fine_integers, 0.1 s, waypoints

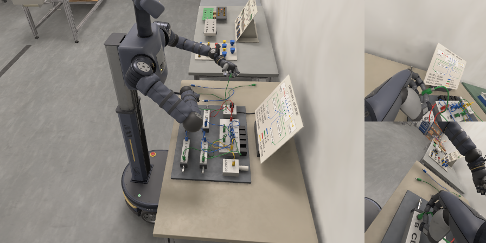R 254 78 68, 5 5 -100, 8 100 5, 0, tips 18 36 103, 19 56 105, 7 45 63, -10 43 56, -22 42 51. L 481 220 202, 9 -93 -35, -99 -11 5, 2, tips 18 -34 106, 19 -58 108, 7 -45 62, -10 -43 56, -22 -41 51. Base. Camera 508 -1379 1250, -16 73 -66, 98 17 -4
25426,7763,6817,1322,30945,731,0,1752,3641,10338,1900,5582,10501,671,4528,6260,-989,4297,5572,-2169,4150,5122,48148,21961,20201,15778,-13638,10442,190,1788,-3421,10635,1853,-5751,10794,661,-4473,6247,-1025,-4308,5587,-2211,-4146,5065,0,0,0

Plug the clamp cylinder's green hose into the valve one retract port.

25386,7664,6506,1383,30922,653,0,1858,4191,10293,1945,5066,10410,674,4439,6317,-1005,4281,5566,-2102,4063,5201,48260,22075,20153,15773,-13619,10436,0,1830,-4068,10258,2018,-4973,10390,663,-4475,6239,-965,-4185,5640,-2176,-4145,5057,35,6,-2
